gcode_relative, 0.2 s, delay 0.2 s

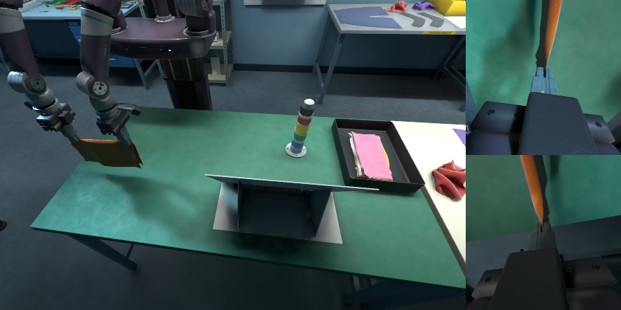R 478 -224 979, 1 -1 -100, 100 1 1, 2. L 472 -17 978, 1 -1 -100, -100 0 -1, 2. Base. Camera 935 464 1503, -64 -13 -76, -15 99 -4

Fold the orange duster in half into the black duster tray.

T1 G91 G1 X-14.8 Y32.5 Z10.8 A0.0 B0.0 C0.0 S0.7
T2 G91 G1 X-13.7 Y32.2 Z10.5 A-0.1 B0.1 C-0.5 S1.0
